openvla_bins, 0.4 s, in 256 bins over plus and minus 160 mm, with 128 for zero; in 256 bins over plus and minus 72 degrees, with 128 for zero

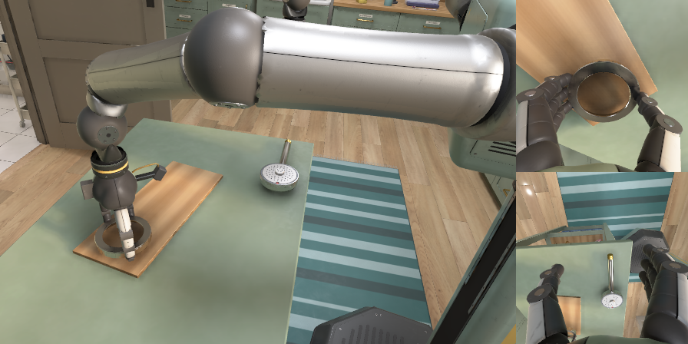R 85 -258 1077, -5 82 57, 98 14 -12, 119, tips 0 -69 145, 23 67 147, 0 67 147, -23 67 147. L -266 117 740, -6 83 56, 45 52 -73, 99, tips 0 61 145, 23 -50 147, 0 -56 147, -23 -51 146. Base. Camera 1364, 6 -82 -56

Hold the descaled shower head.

129 143 124 128 128 128 185 128 135 128 128 117 127 128 117 127 128 117 127 148 99 123 128 127 128 171 128 128 128 128 128 128 128 128 128 128 128 128 128 128 128
